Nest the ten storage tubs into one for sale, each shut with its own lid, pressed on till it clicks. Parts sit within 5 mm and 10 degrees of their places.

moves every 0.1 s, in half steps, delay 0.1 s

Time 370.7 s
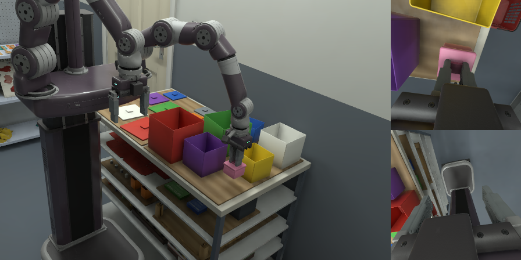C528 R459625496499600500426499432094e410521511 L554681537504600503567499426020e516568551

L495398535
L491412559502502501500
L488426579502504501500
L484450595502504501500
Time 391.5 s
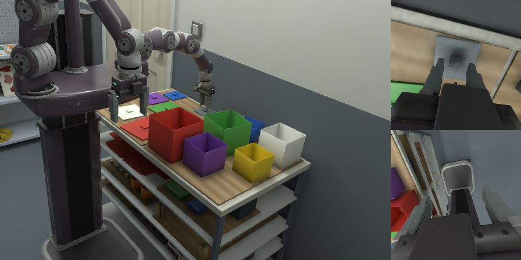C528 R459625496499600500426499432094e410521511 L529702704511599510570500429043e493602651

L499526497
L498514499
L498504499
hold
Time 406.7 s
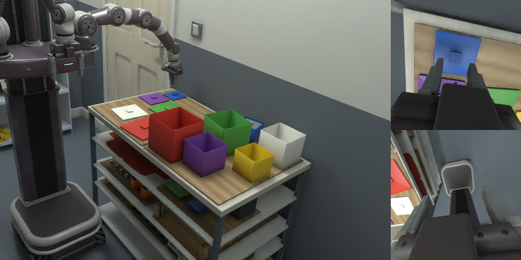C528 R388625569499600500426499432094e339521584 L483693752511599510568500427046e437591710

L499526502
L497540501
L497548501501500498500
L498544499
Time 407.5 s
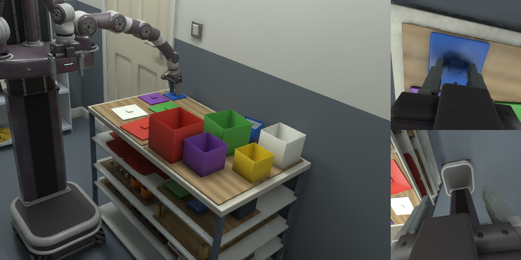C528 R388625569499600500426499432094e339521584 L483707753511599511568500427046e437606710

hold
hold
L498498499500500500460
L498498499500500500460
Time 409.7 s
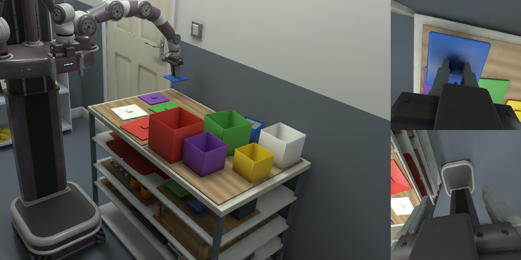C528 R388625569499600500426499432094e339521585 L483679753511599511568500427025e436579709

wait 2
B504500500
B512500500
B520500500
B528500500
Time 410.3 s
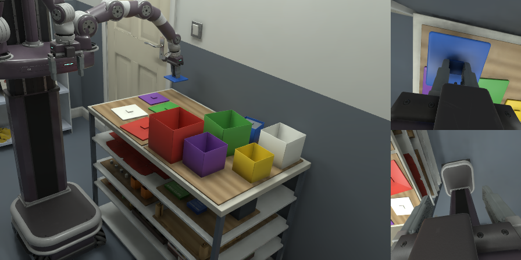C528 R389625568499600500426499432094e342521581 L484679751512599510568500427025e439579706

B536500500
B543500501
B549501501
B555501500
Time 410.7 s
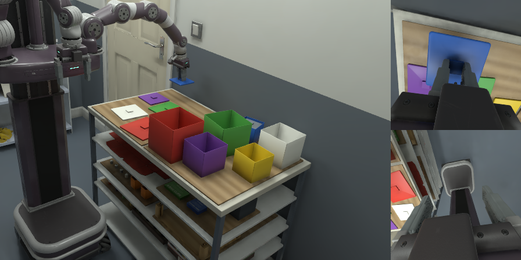C528 R399625557499600500426499432094e350521572 L494679740511599511568500427025e447579697

B560500500
B564500501
B567500501
B569501500
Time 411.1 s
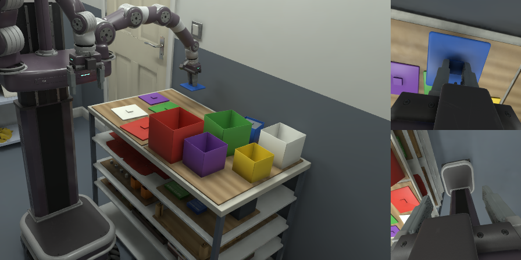C528 R417625539499600500427499432094e368521553 L511679722511599511568500427025e465579678

B571501500
B572500501
B571500501
B569500500
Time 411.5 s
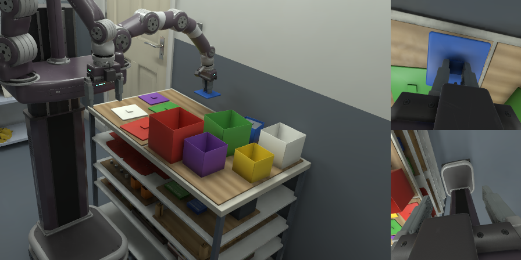C528 R438625516499600500427499432094e388521531 L532679700511599511568500427025e485579656

B566501500
B563501501
B559500501
B554500500
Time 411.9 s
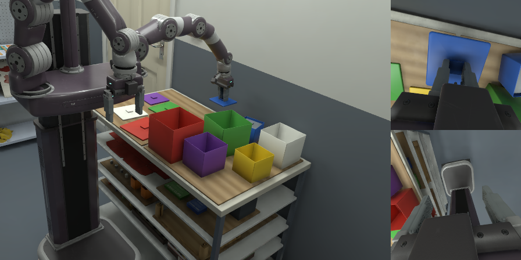C528 R458626494499600500427499432094e408521510 L552679678511599511568500427025e505579635

B548500500
B541500500
B534500501
B526500501
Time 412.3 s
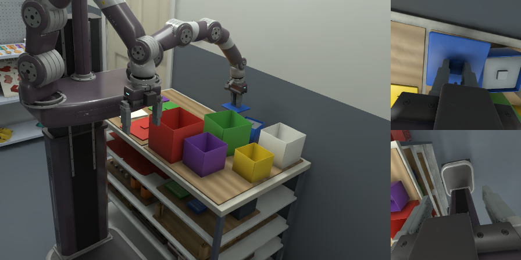C528 R472626479499600500427499432094e422521494 L566679663511599511568500427025e519579619

B518500500
B510500500
hold
hold
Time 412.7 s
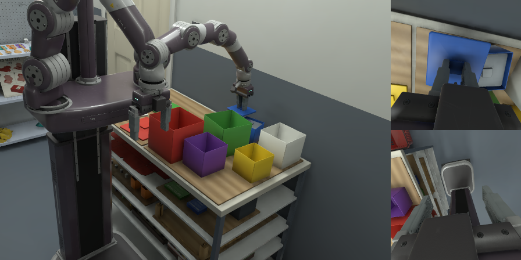C528 R478626473499600500427499432094e428521488 L572679657511599511568500427025e525579613

hold
hold
hold
L510500482500492500500
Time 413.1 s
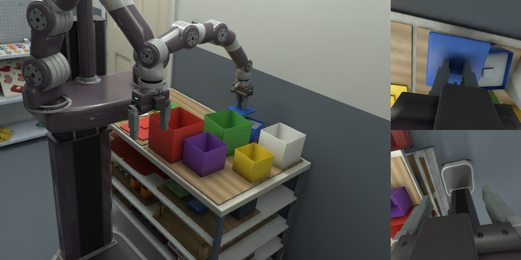C528 R478625473499600500427499432094e428521488 L571679657511599511568500427025e525579613

L518502466500484500500
L525504452500478500500
L529504447500474500500
L524504454500478500500
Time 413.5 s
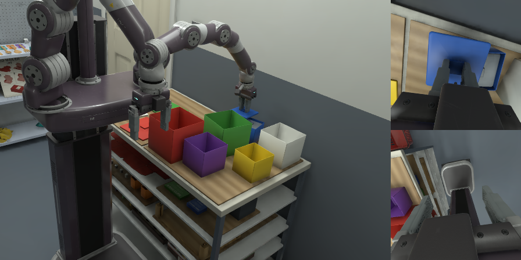C528 R478625473499600500427499432094e428521488 L575680651510599512576500435025e528579610

L517502468501484498500
L507500483
L501498496498498499500
hold
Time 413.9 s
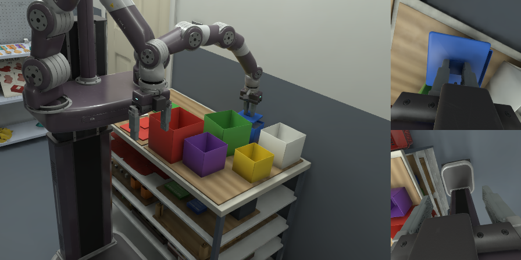C528 R478625473499600500427499432094e428521488 L579681644509599514583501445025e531579605

hold
L503492485
L509490472
L512500472
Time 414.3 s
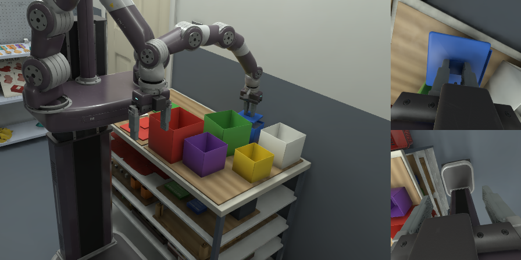C528 R478625473499600500427499432094e428521488 L580681643509599513583500445025e531578605

L509512480
L503518488
L501516496
L498514499
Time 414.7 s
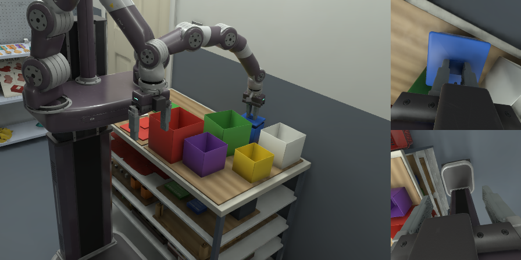C528 R478625473499600500427499432094e428521488 L582683639509599513583500445025e533580602

L498512499
L498510499
L497508498
hold
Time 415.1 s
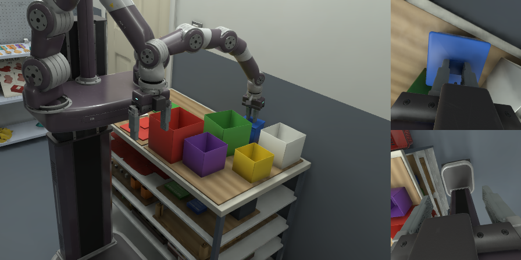C528 R478625473499600500427499432094e428521488 L582686638509599513583500445025e534583602

L497500501
hold
hold
L498504499
L498510499
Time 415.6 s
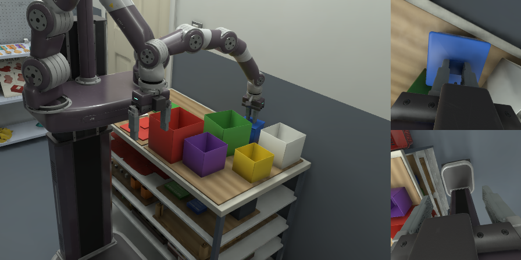C528 R478625473499600500427499432094e429521488 L582686638509599513583500445025e534583602

L498516499
L498522499500500500500
L498528499
L497532501
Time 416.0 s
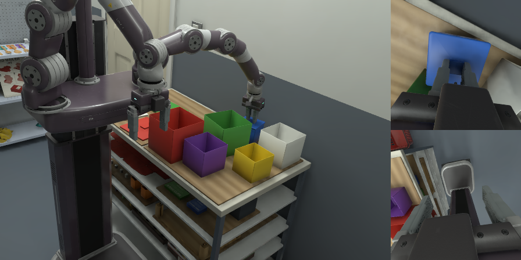C528 R477625473499600500427499432094e429521488 L582687639509599513583500445025e534584602

L497532501
hold
hold
L498512499
L498490499
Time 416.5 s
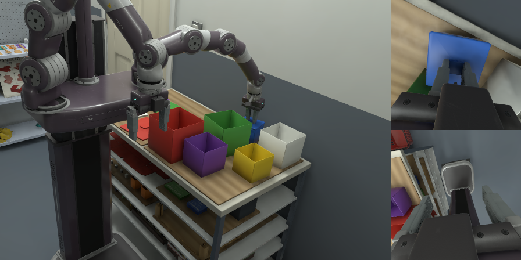C528 R477626472499600500427499432094e429522488 L582687638509599513583500445025e534585602

L498452499
L498410499
L495382497
L493376496
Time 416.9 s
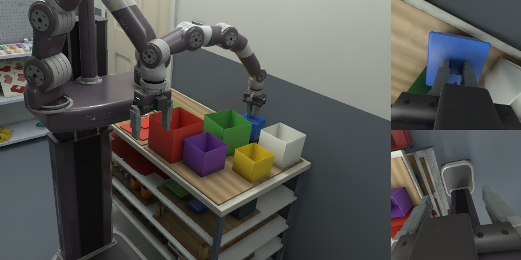C528 R479625473499600500427499432094e428522488 L583679639508599513583500445025e533576602

L494380498
L495388497
L490404486500502500500
L480420469500504500500
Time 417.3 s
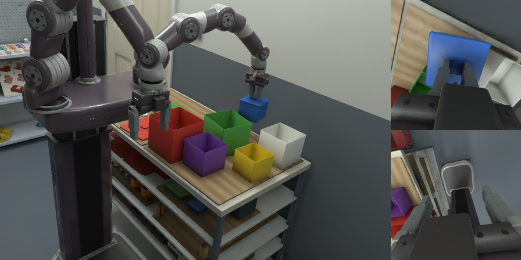C528 R478625473499600500427499432094e428521488 L582654638509599513583500445025e528559599

L465444448500506500500
L455466431500510500500
L446486415500512500500
L442498408499512502500
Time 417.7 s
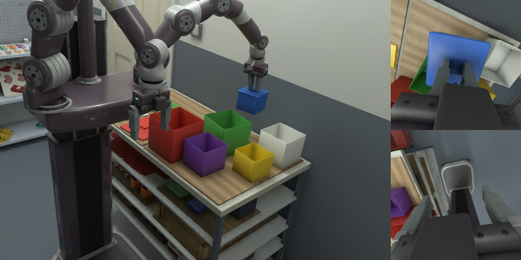C528 R478625473499600500427499432094e428521488 L576643628510599513580500440025e521545591

L439502404499512502500
L438502403499514502500
L436502401499514502500
L436502401499514502500
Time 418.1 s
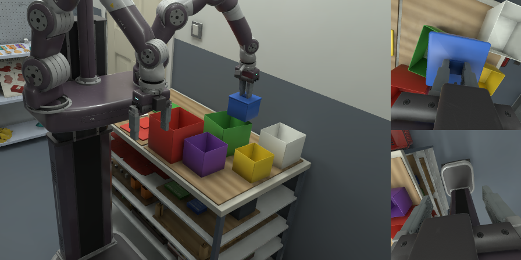C528 R478625473499600500427499432094e429521488 L562644605511599512573500432025e512534578

L437502404500514500500
L440502407500512500500
L446502415499512502500
L452502429499510502500
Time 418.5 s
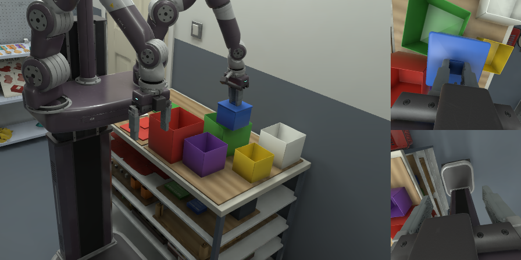C528 R478625473499600500427499432094e429521488 L550645585512599512567501425025e505529568

L465500448497508501500
L476498464
L485498483500502500500
hold
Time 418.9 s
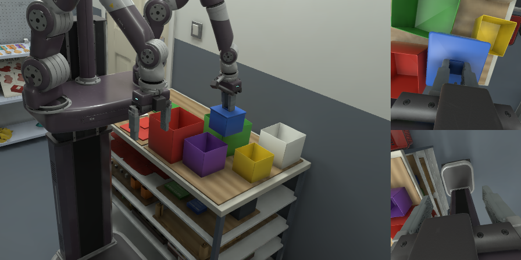C528 R478625473499600500427499432094e429521488 L544645575512599510563500422025e502528565

L498496499
hold
hold
L513494492
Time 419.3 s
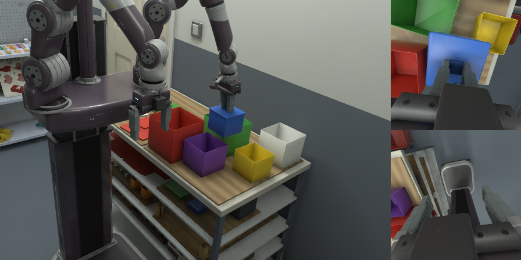C528 R478625473499600500427499432094e429521488 L544645574512599510563500422025e502528564

L533492484
L554490476
L571490470
L577492468
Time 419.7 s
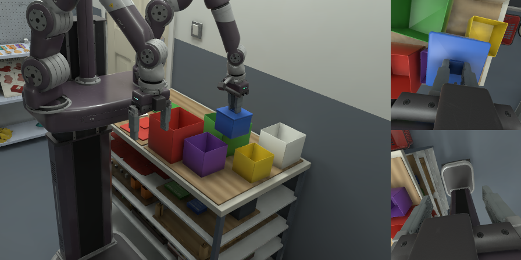C528 R478625473499600500427499432094e429521488 L555644570512599511563501422025e508530562

L578496466
L573506467
L565520471
L549540480
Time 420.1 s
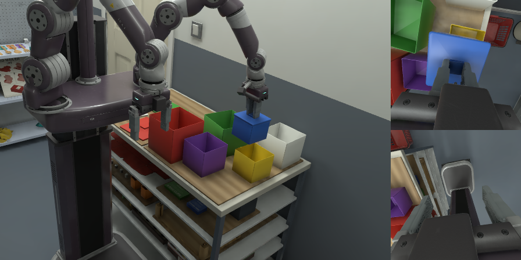C528 R478625473499600500427499432094e429521488 L570646564511599511563501422025e516535559

L532554488
L514554493
L502544497
L496534499
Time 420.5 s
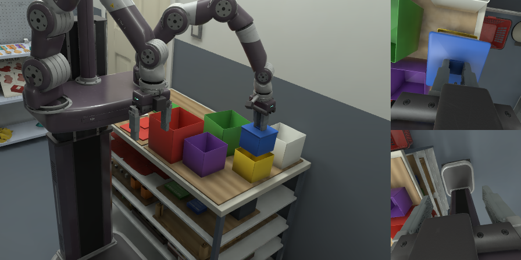C528 R478625473499600500427499432094e428521488 L577658561512599511563501422025e525545557

L494526501
L496526502
L497530501
L497540501
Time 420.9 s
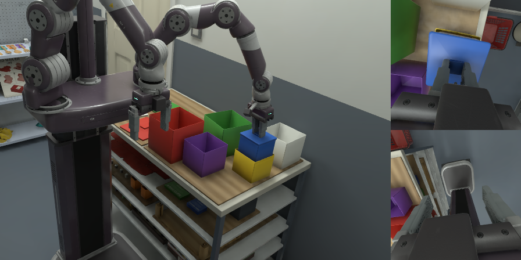C528 R478625473499600500427499432094e428521488 L577666562512599511563501422025e530551557

L497550501
L496554499
L496550499
L496538499
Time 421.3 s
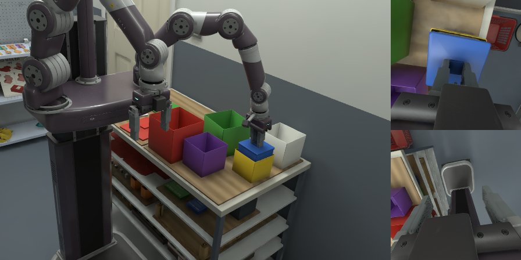C528 R478625473499600500427499432094e428521488 L577677561512599511563501422025e533558557

L494528501
L497520501
L497516501
L497512501
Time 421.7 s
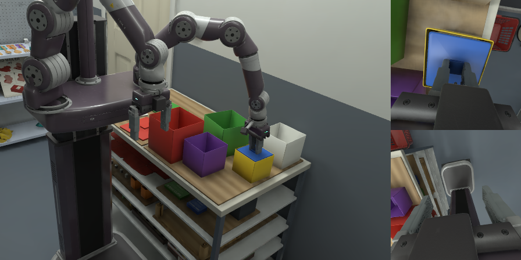C528 R478625473499600500427499432094e428521488 L577684562512599510563500422025e536566557

L496510499
hold
hold
L497496501
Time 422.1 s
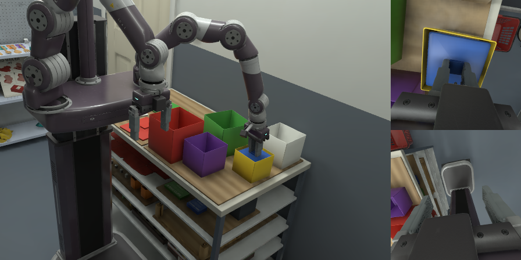C528 R478625473499600500427499432094e428521488 L576686562512599510563500422025e536567557

hold
hold
hold
L497498501500500500511
hold
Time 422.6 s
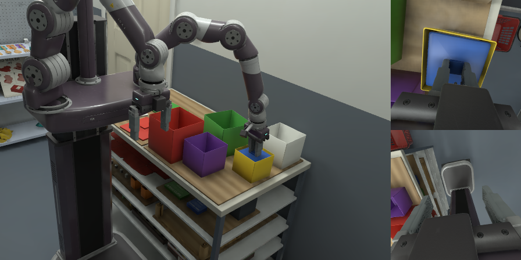C528 R478625473499600500427499432094e428521488 L576686562512599510563500422025e536567557

hold
hold
L497488501
L497470501
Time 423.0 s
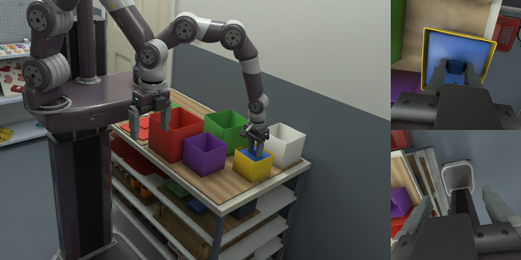C528 R478625473499600500427499432094e429521488 L576686562512599510563500422036e537567557

L490450508
L479436520
L465434537499500502500
L452444557498498503500
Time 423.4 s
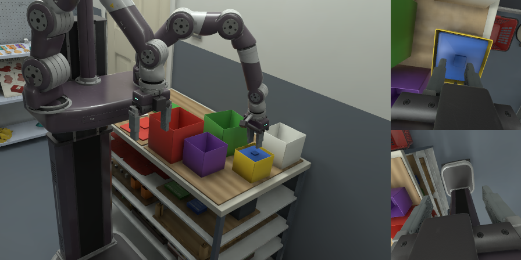C528 R478626473499600500427499432094e429521488 L574675564513599510563500422036e533559558

L440460571498498503511
L432478580498498503500
Re500502500 L430490583498496503500e480474559
L429496585499496504500
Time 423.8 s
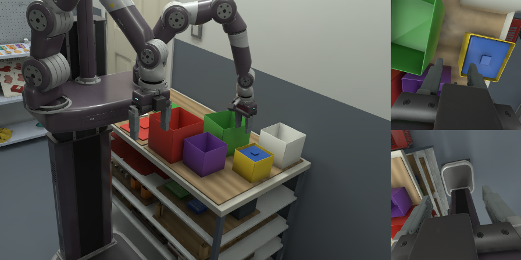C528 R478625473499600500427499432094e429521488 L561668579511599508564499423047e526548568

L426498585499498504500
L426498585497498505500
L427498586497496505500
L429500585
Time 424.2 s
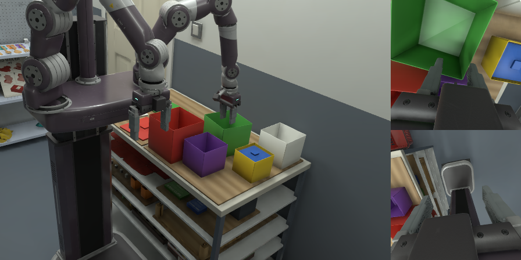C528 R478625473499600500427499432094e429522488 L546667597508600506565499424047e521544582

L429500585499498504500
L427498586499498504500
L427496586498496503500
L427498586498496503500
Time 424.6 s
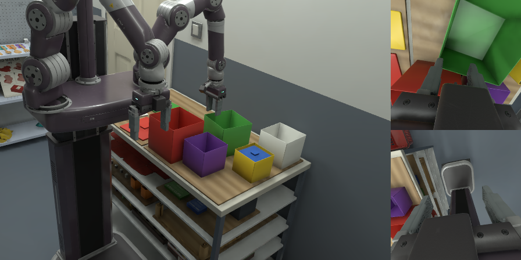C528 R478625473499600500427499432094e428522488 L531667615506600504567500425047e513543597

L427500586499498504500
L426500585499498504500
L426500585499498504500
L427502583498496506500
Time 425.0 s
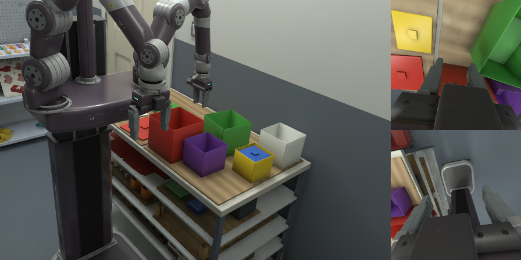C528 R478625473499600500427499432094e428522488 L516667633504600502568499427047e502544609

L428512582
L430528578498498503500
L439548570498498503500
L452568557
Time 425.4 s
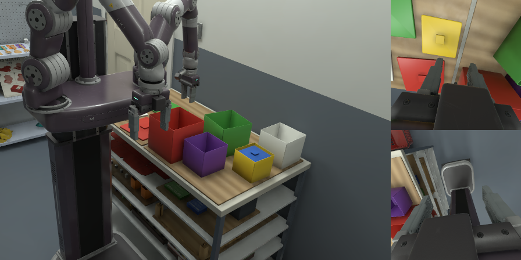C528 R478625473499600500427499432094e428522488 L500673651501600499569499428047e490553623

L466576540502498504500
L478576522
L489562509
L493546503
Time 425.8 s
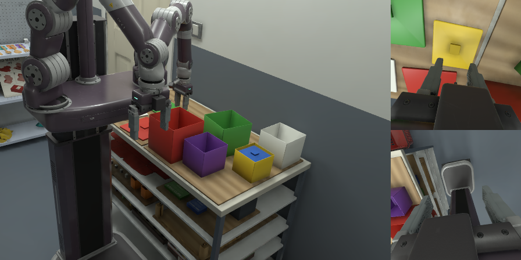C528 R478625473499600500427499432094e428522488 L495689657500600499570500428047e488567631

L497526501
L498510499500500500500
hold
hold
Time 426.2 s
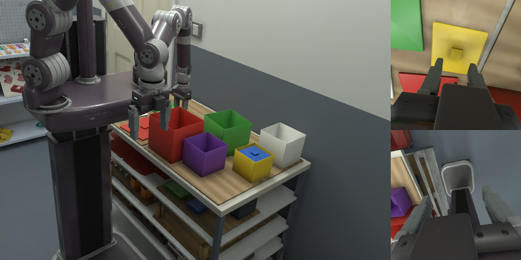C528 R478625473499600500427499432094e428522488 L495693657500600499570500428047e488570632

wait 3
L499500497
hold
L501498498
hold
L499498497
